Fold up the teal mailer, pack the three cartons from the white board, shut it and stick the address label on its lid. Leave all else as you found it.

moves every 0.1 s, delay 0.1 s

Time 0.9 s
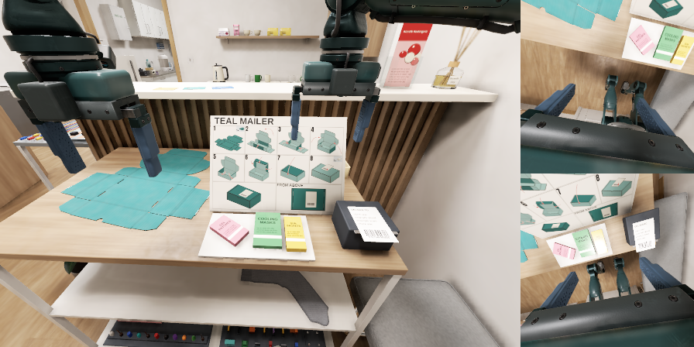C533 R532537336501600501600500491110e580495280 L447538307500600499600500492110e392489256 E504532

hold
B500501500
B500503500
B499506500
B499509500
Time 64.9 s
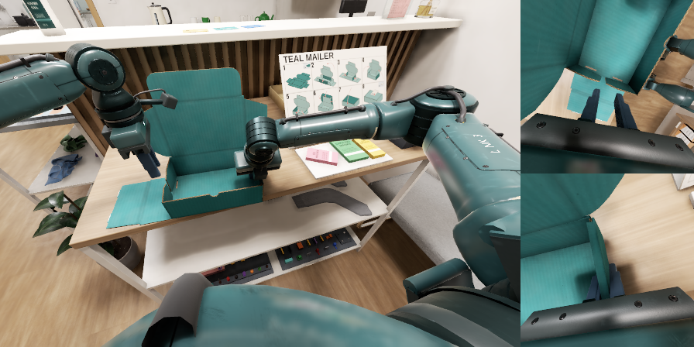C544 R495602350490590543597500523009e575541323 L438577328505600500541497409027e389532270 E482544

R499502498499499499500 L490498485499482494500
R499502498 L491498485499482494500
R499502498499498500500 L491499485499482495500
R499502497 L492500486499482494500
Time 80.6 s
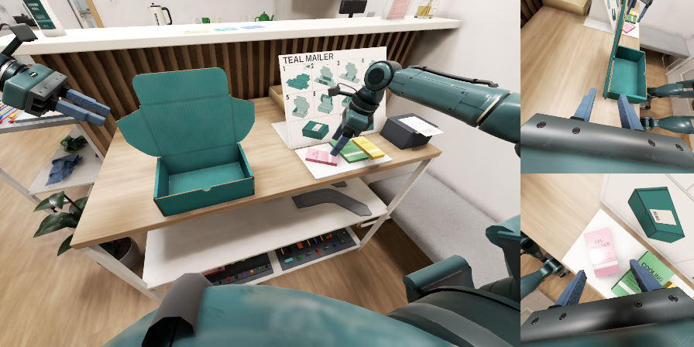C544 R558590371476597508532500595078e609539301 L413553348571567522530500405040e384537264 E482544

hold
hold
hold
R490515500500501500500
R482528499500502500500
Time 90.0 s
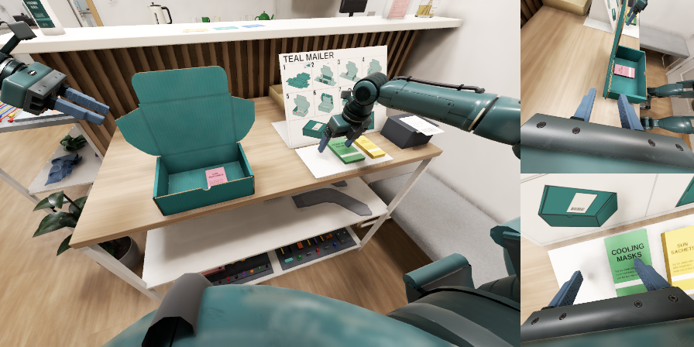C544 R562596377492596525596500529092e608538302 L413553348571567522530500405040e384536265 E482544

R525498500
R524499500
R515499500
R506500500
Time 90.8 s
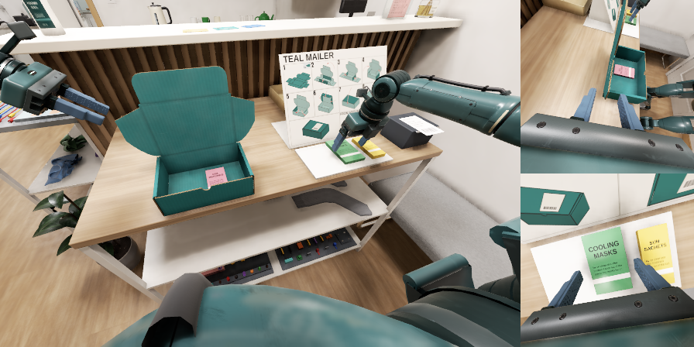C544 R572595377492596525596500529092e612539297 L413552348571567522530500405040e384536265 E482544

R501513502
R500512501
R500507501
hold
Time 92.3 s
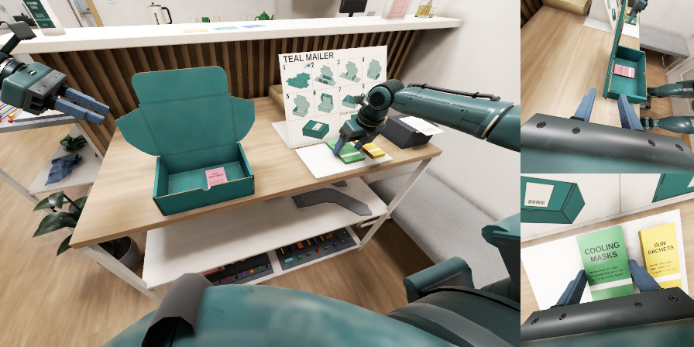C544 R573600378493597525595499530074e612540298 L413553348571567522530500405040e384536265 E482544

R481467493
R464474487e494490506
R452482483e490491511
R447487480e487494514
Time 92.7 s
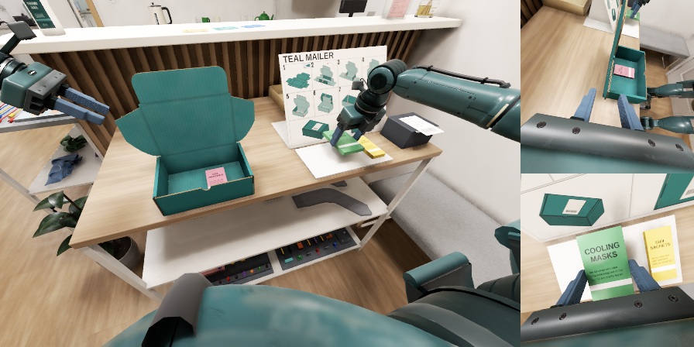C544 R565588375493596525595499530074e611537299 L413552348571567522530500405040e384536265 E482544

R444489479e484494516
R444489479e479492519
R444489479e476492520
R444489479e474491520
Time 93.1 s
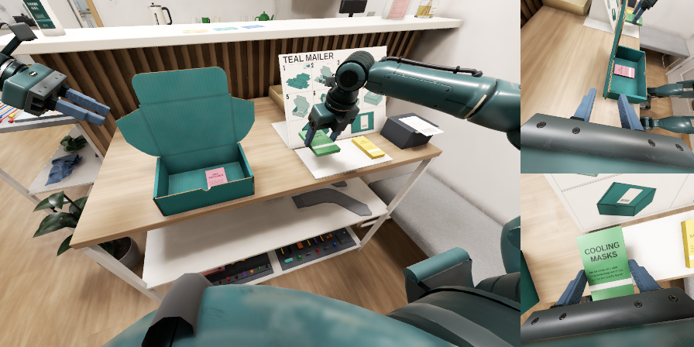C544 R539582365493596525595499530074e601533308 L413553348571567522530500405040e384537265 E482544

R444490480e468491522
R444491480e466492521
R444493480e462491520
R443495480
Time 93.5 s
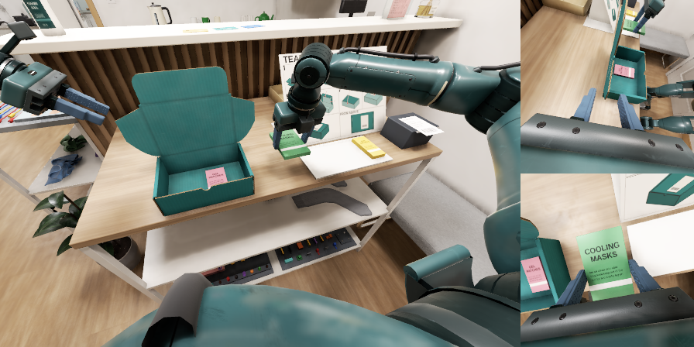C544 R518579358493596525595499530074e591530315 L413553348571567522530500405040e384536265 E482544

R444497481
R443499481
R443500482e450495511
R443501482500500501500e449494507
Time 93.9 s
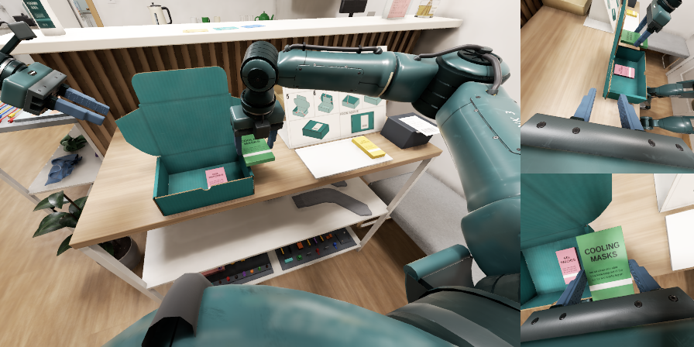C544 R493577350493597525595499530074e571528323 L413553348571567522530500405040e384536265 E482544

R448505485
R456510490
R474508495
R491503498
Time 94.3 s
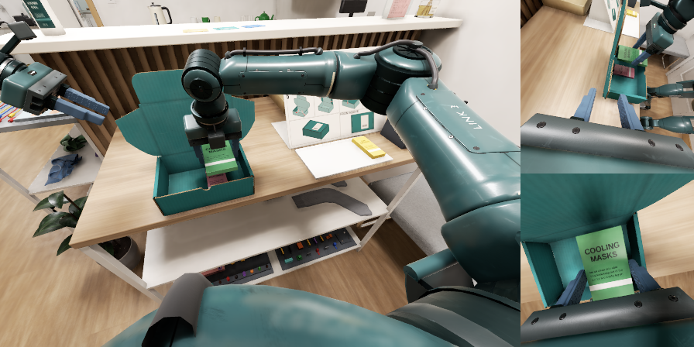C544 R471580344493597525595499530074e550527325 L413553348571567522530500405040e384536265 E482544

R500500500
hold
R500503500
R500516500
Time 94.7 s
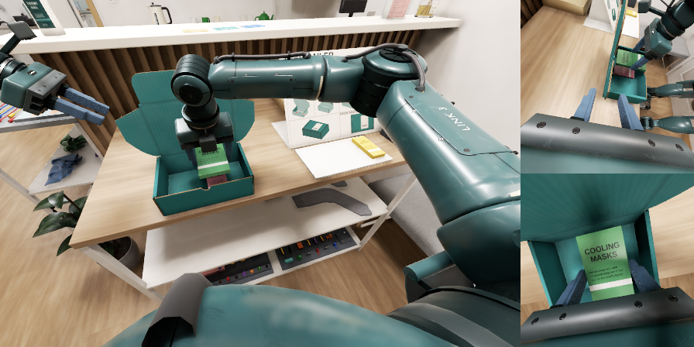C544 R469580343492596525595500530074e548528325 L413552348571567522530500405040e384536265 E482544

R501531500
R501537500
R500532500
R500524499e498508500
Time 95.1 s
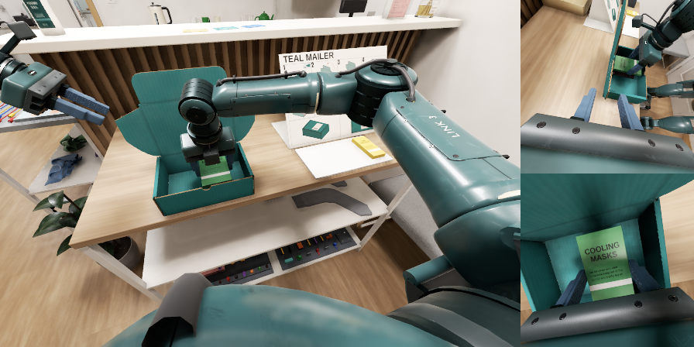C544 R469591344492596525595500530074e548533326 L413553348571567522530500405040e384536264 E482544

R500516500e499504500 Le499499499
R500507500
R500502500
hold
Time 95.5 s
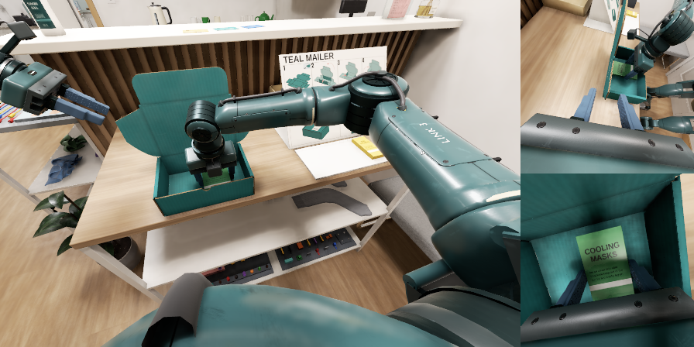C544 R469599344492596525595500530074e547537326 L413553348571567522530500405040e384537264 E482544

hold
R500500500
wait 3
R500500500500500500515
hold
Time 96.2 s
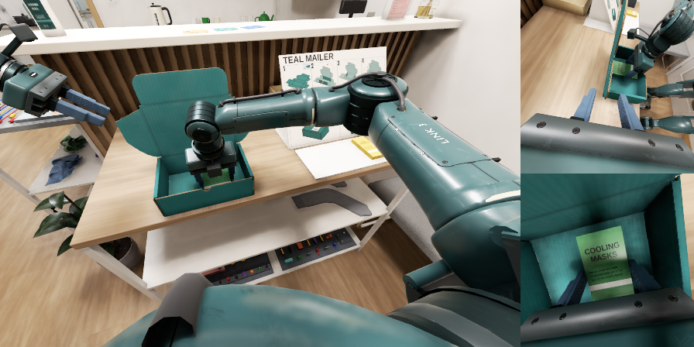C544 R469599344492596525595500530074e547537326 L413553348571567522530500405040e384537264 E482544

hold
hold
R500499500
R500485500
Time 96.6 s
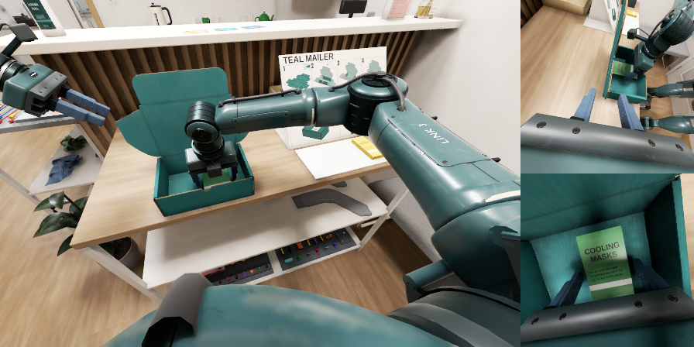C544 R469599344492596525595500530089e547537326 L413553348571567522530500405040e384537264 E482544

R501466499
R503455499
R508455500
R525468506e524482498
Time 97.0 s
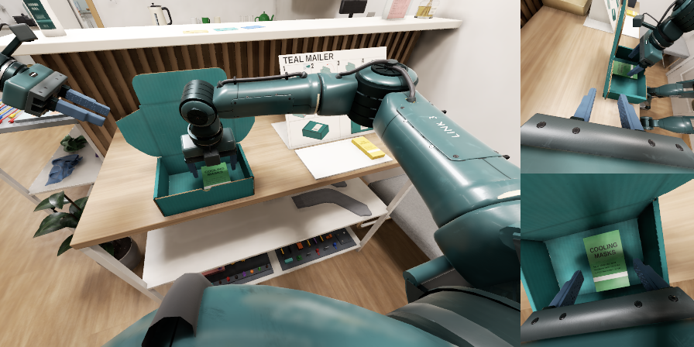C544 R469587343492596526595500530089e548531326 L413553348571567522530500405040e384537264 E482544

R545485512e544490497
R557495516
R559499517
R559501517
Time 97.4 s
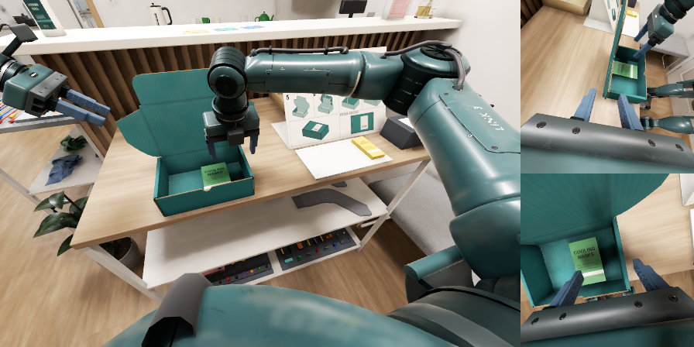C544 R486578347492596525595500530089e564527324 L413553348571567522530500405040e384537264 E482544

R558502517
R556503516e545505482
R553504515e541503480
R551505514
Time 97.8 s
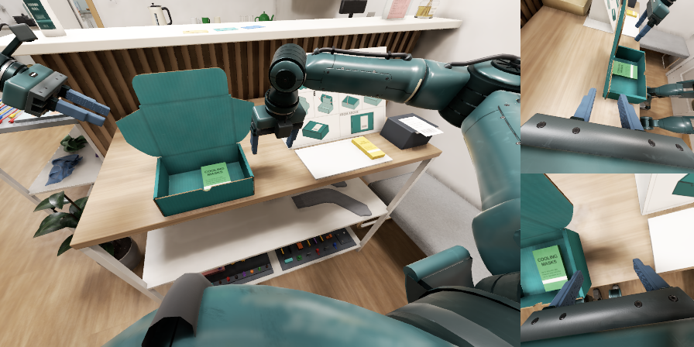C544 R511579354492596525595500530089e586530318 L413553348571567522530500405040e384537264 E482544

R550506513
R551506514
R550505514
R550506514
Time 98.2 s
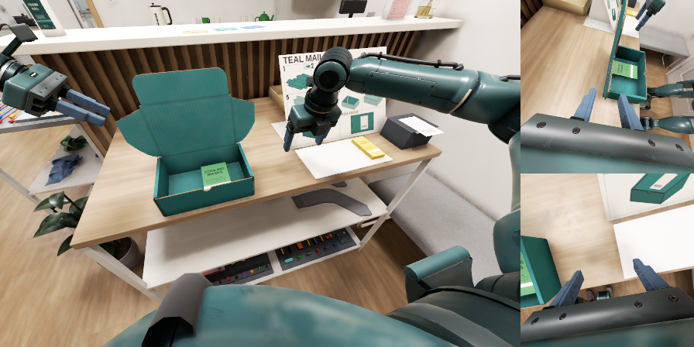C544 R533581360492596525595500530089e601533308 L413553348571567522530500405040e384537264 E482544

R550506514
R551506514e520501478
R551506513e518502479
R550506513e514504483
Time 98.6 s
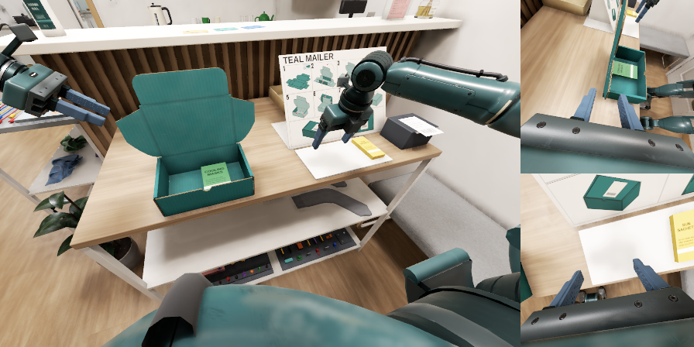C544 R554584366492597525595500530089e611535299 L413553348571567522530500405040e384537264 E482544

R550506514
R550506514
R550506513
R550506513
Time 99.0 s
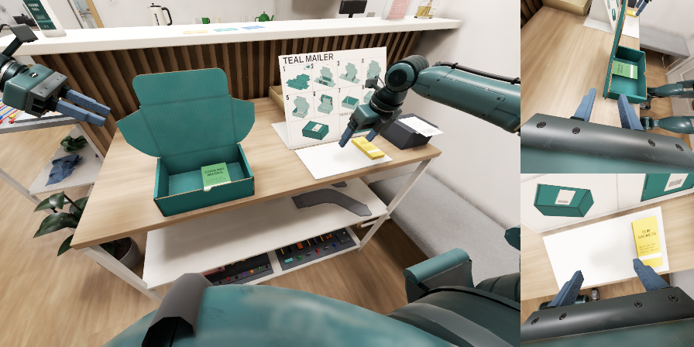C544 R576587371492597525595500530089e616537292 L413553348571567522530500405040e384537264 E482544

R549506514
R534504509
hold
hold
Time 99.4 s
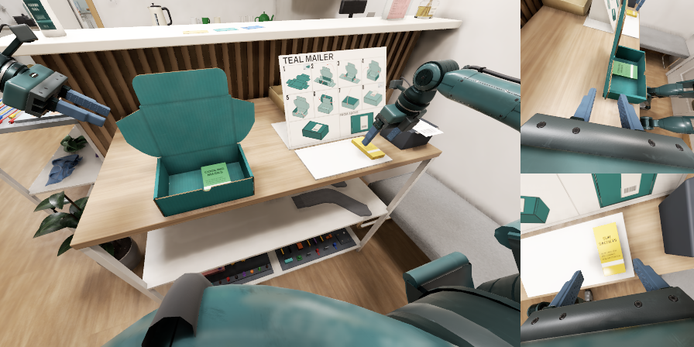C544 R595589376492597525595500530089e618538290 L413553348571567522530500405040e384537264 E482544

R499500500
hold
hold
R498514511500500500483
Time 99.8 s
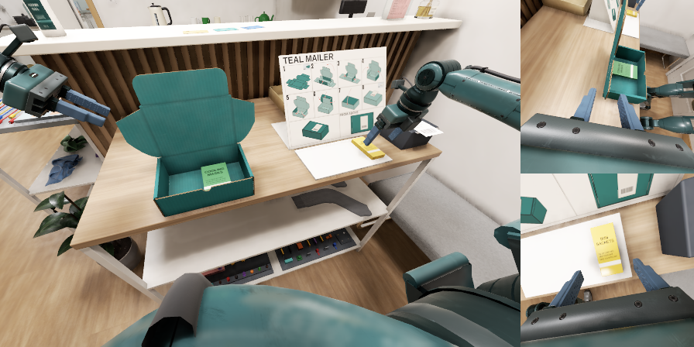C544 R596589376493597525595500530089e618538290 L413553348571567522530500405040e384537264 E482544

R497528520
R497532518
R499525509
R500513503
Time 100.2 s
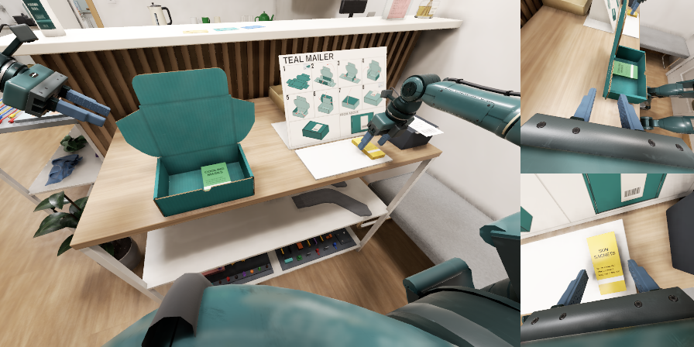C544 R595599382492597525595500530072e614540295 L413554348571567522530500405040e384537264 E482544

hold
R500500500
hold
R500500500500500500472
hold
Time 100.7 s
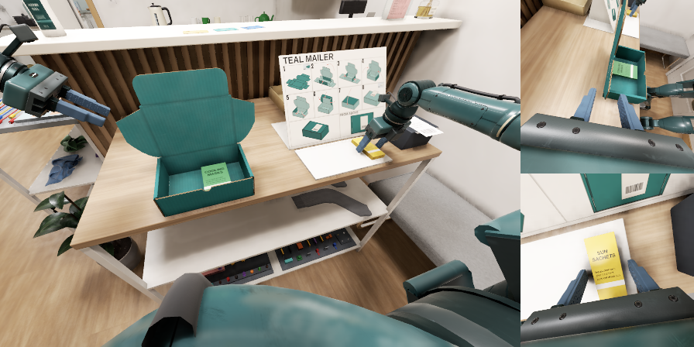C544 R595601383492597525595500530072e613541296 L413553348571567522530500405040e384537264 E482544

hold
hold
hold
hold
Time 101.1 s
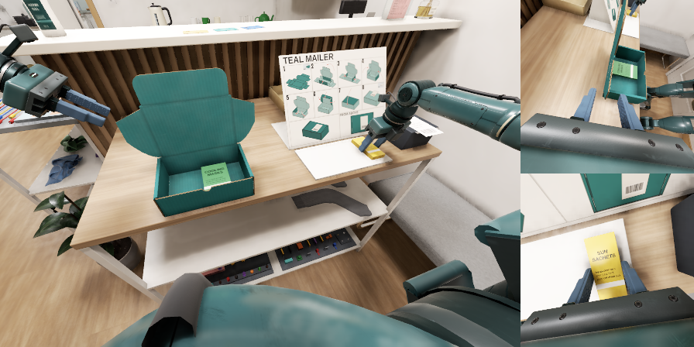C544 R595601383492597525595500530049e613541296 L413553348571567522530500405040e384537264 E482544

R500497500500500500494e501496501
R499483499e500493499
R494469498e501492498
R477468492e501491498
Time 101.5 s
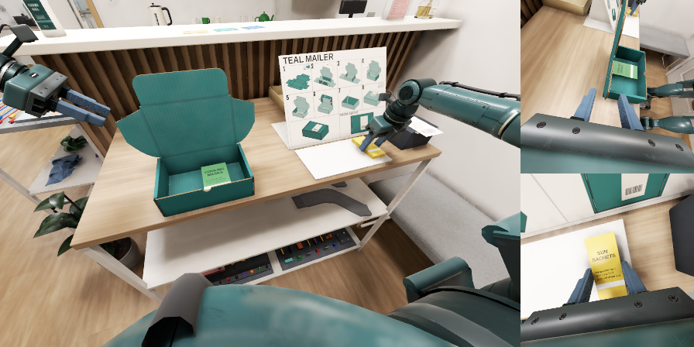C544 R594599383492597525595500530049e613540296 L413554348571567522530500405040e384537264 E482544

R458476487e500494500
R447484483e498495502
R442489480
R440491480
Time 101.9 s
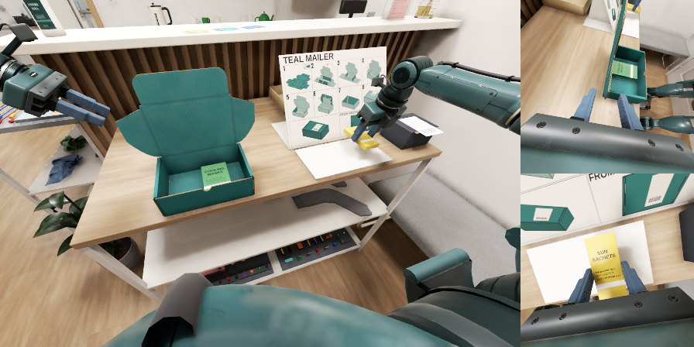C544 R579588378493596525595499530049e614536296 L413553348571567522530500405040e384537264 E482544

R439492480499499501500
R439492480
R439492480
R440491480e476491522
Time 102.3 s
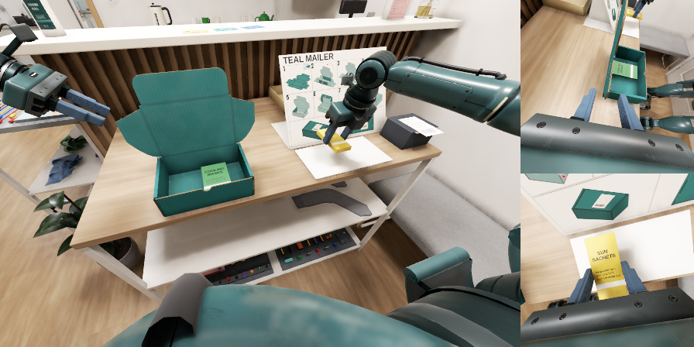C544 R553584369492597525595500530049e609535301 L413553348571567522530500405040e384537264 E482544

R440491480e472489523
R440491480e468491524
R441493480e463491524
R440494480
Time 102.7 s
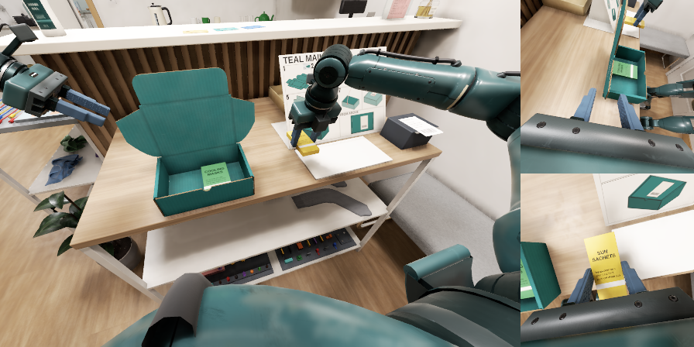C544 R528580361492597525595500530049e597531311 L413553348571567522530500405040e384537264 E482544

R439495480
R439497480
R440499480e450492516
R439500480
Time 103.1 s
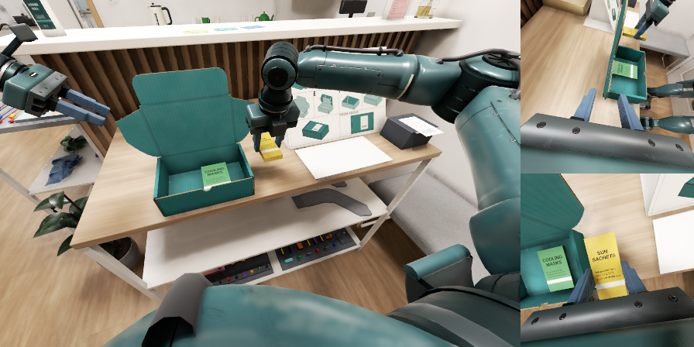C544 R502578353492597525595500530049e578528321 L413553348571567522530500405040e384537264 E482544

R439500481
R445506484
R453510488
R472508494
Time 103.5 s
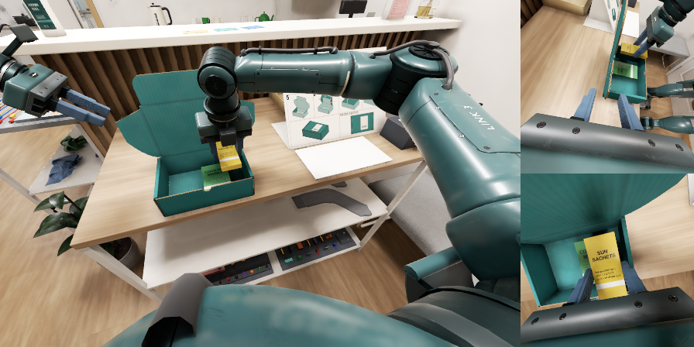C544 R476579345492597524595500530049e555527325 L413553348571567522530500405040e384537264 E482544

hold
R500500501
hold
R500502500
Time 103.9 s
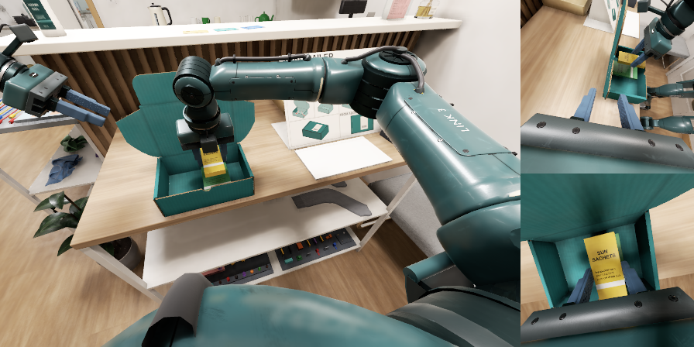C544 R469581344492597525595500531049e548528325 L413553348571567522530500405040e384537264 E482544

R500515500e499503500
R501527500
R500530500
R500525500
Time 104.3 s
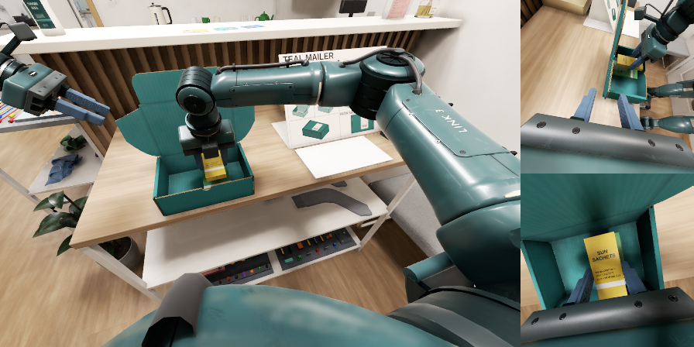C544 R469586344492597525595500530049e548530326 L413553348571567522530500405040e384537265 E482544

R500520499
R500514500
R500507500
hold
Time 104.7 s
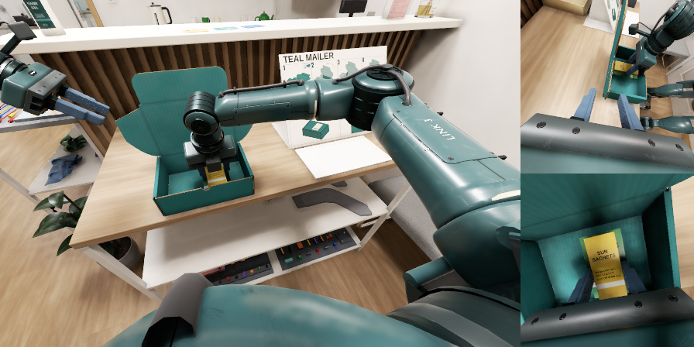C544 R469595344492597525595500531049e548534326 L413553348571567522530500405040e384537265 E482544

hold
R500500500
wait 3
R500500500500500500515
hold
hold
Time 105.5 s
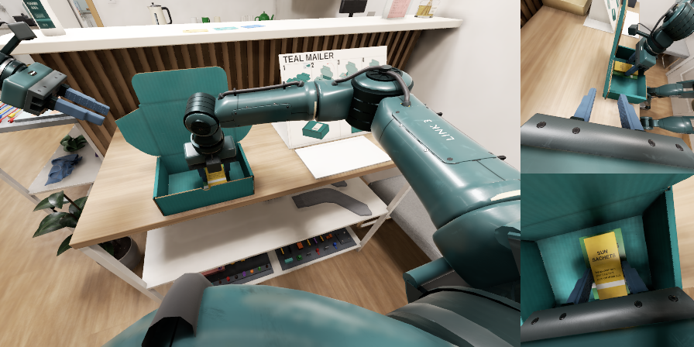C544 R469595344492596525595500531056e548534326 L413553348571567522530500405040e384537265 E482544

hold
R500499500
R500484499
R501464499
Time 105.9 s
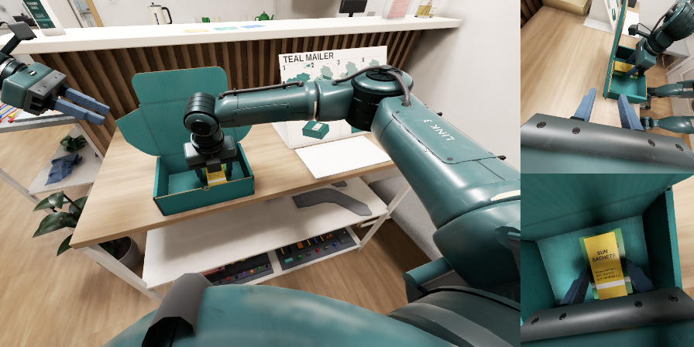C544 R469595344492597525595500531064e548534326 L413553348571567522530500405040e384537264 E482544

R505455500500497501500
R510458503500492503500
R515469507501488505500
R519480509501484507500e538495497
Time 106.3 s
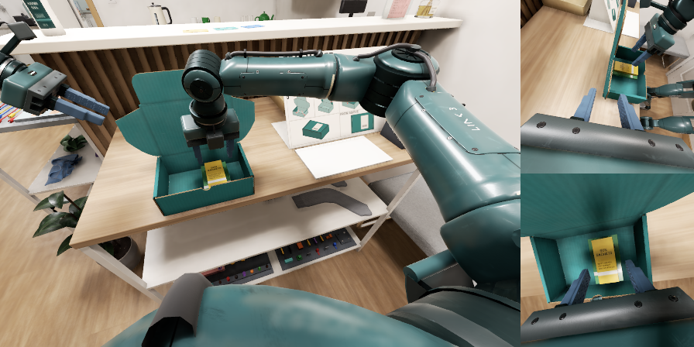C544 R472577344487596525593503538064e552528325 L413553348571567522530500405040e384537265 E482544

R521487510501482508500e540501496
R522488510501482508500
R521489510501483507500
R520488511502483507500
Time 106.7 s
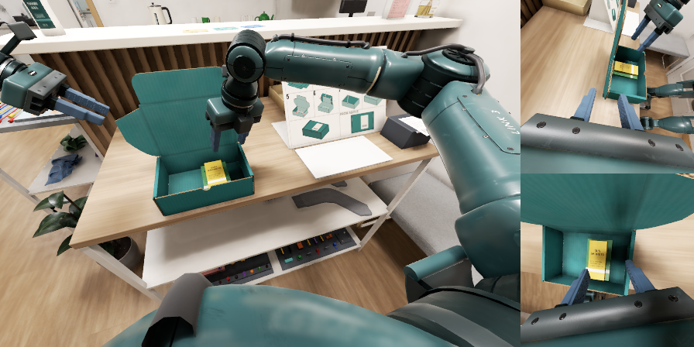C544 R481571348470593521579512560064e568528324 L413553348571567522530500405040e384537264 E482544

R519488511502482507500
R518488512503482508500
R517487514504483508500
R515487514505483508500
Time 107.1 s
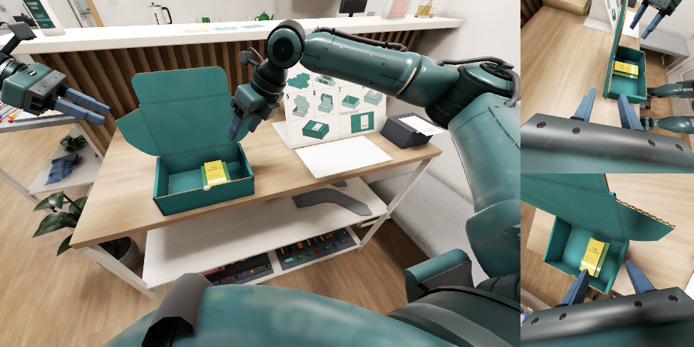C544 R489566353456588515559516579064e581532320 L413553348571567522530500405040e384537265 E482544

R513486515505483508500
R512486516506483508500
R512486516506484508500
R512486515506484508500
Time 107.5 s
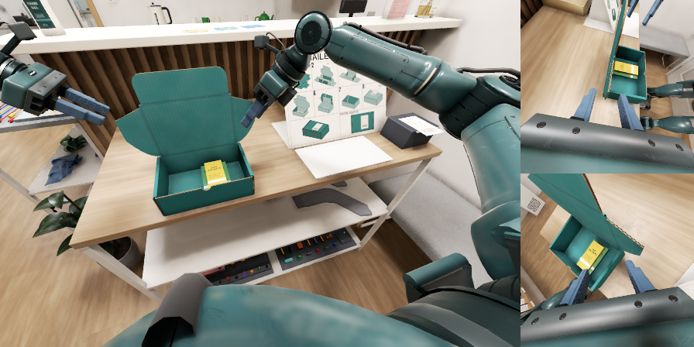C544 R495560359443582509535515592064e587535318 L413553348571567522530500405040e384537264 E482544

R511485516507483508500
R511486516507484508500e500502500
R511486515507484509500e500501500
R511486515507484508500
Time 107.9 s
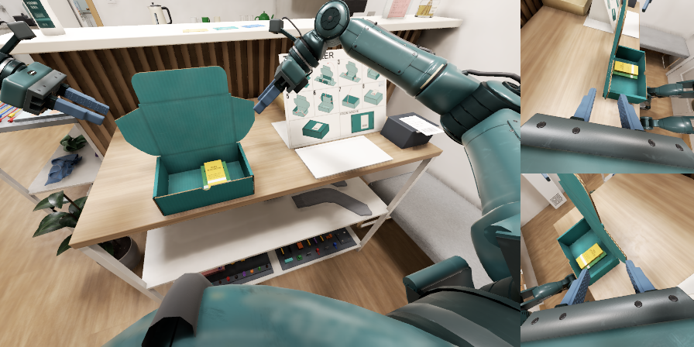C544 R500553366432574501511508599064e589537317 L413552348571567522530500405040e384536265 E482544

R507490515506483507500
R501495514504482506500
R494503513502481503500
R489508511501482501500
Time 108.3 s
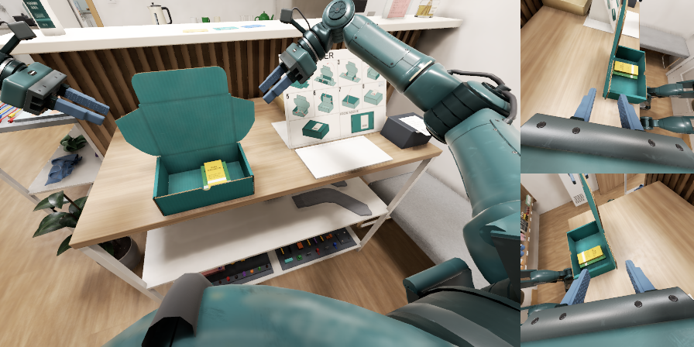C544 R502550372427567488484501599064e583538320 L413553348571567522530500405040e384537264 E482544

R489507507501487501500
hold
hold
hold
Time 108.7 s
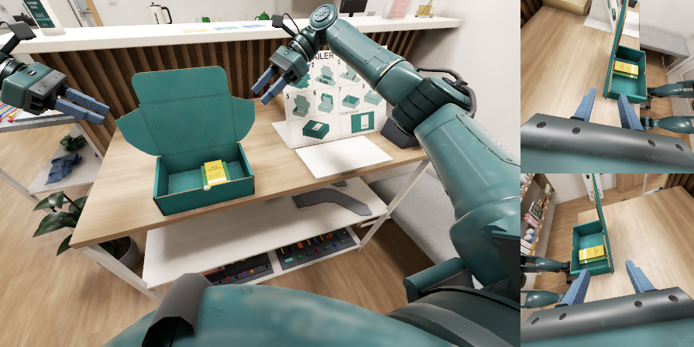C544 R499552375429566477469500595064e571538324 L413553348571567522530500405040e384537265 E482544

R490511497500501499466 L511510502500498500490
R479521493 L522520504500496500500
R473525491 L527526505500495500500
R476522492 L525523505500495500500
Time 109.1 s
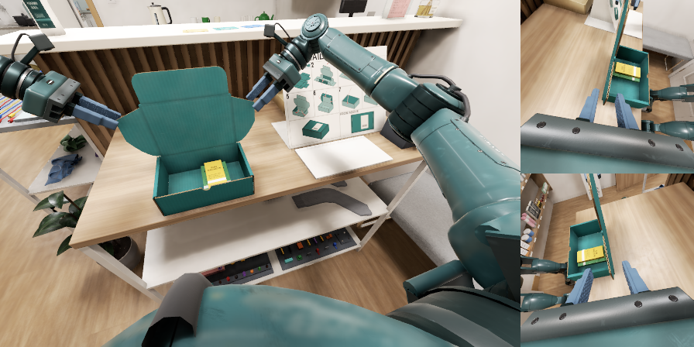C544 R493558373429567477470500595048e571540324 L419558349570567525533500406030e383539263 E482544

R485514494 L516514503
hold
hold
hold
hold
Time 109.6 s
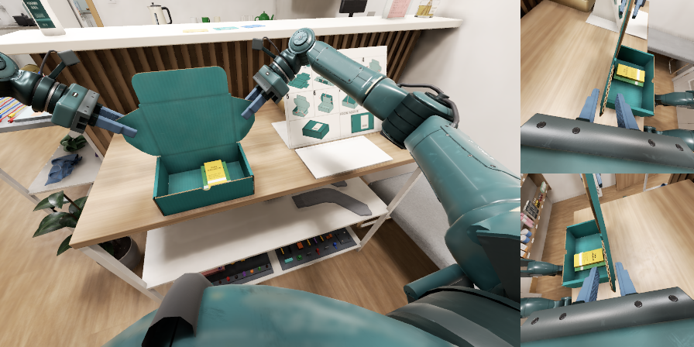C544 R488562371429567478470500595030e569544324 L424563350569567527537500407030e382543262 E482544

hold
R500500500500500500470 L500500500500500500470
hold
hold
hold
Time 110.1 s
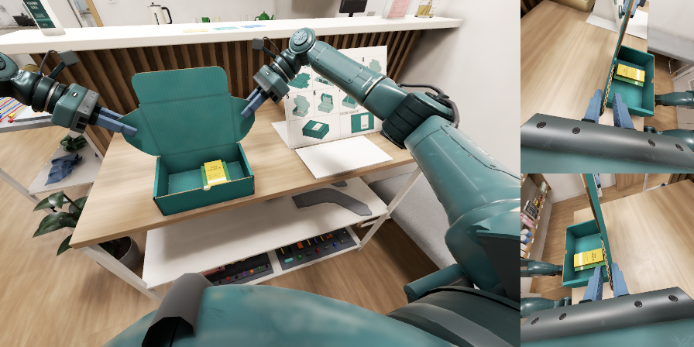C544 R488562371429567478470500595012e569544324 L424563350569567527537500407016e382543262 E482544

hold
hold
R500501499500504500500e509497498 L500500499501496500500
R500501498500511499500e519499495 L501500498501489500500
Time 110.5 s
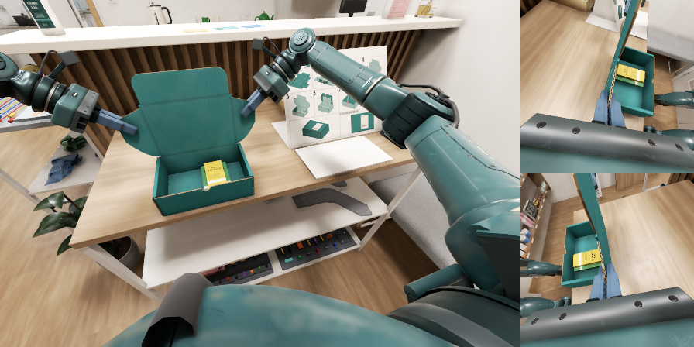C544 R488562371429567478471500596002e569544324 L424563350569567527537500407002e382543262 E482544

R500501496499517499500 L502500497500484500500
R501501495499518499500 L503500497500483500500e486497478
R501501495499518499500 L503500497500483500500
R500501495499518499500 L503500497500482500500
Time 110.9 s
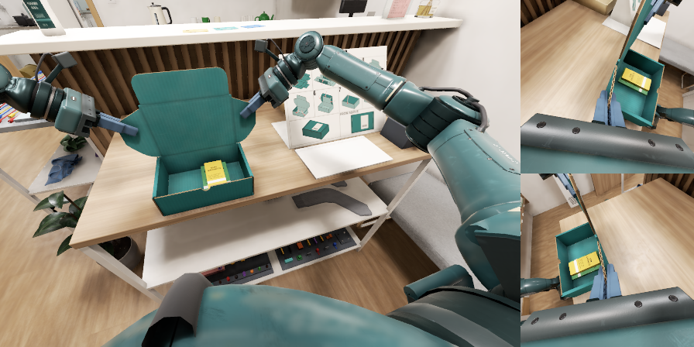C544 R488563370426567496494499600002e579544321 L425563349561567542557500418002e377543255 E482544

R500501496499518499500 L503500497500483500500
R499501496499518499500 L503500497500483500500
R499501496499518499500 L503499498500483500500
R499501496499518498500e509488496 L504499498500483500500
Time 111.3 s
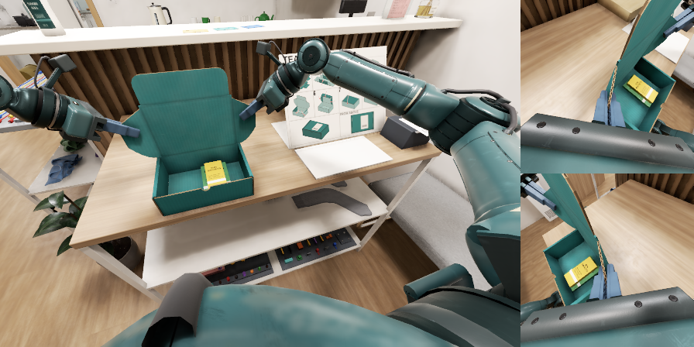C544 R488563368427566516521499598002e588543318 L426563348548567557577500436002e373542248 E482544

R499501496498518498500 L504499498500483500500
R499501495498518498500 L504499498500483500500
R498501496499518499500 L504499498501483500500e500492500
R497501496499517499500 L504499499501483500500e501491502
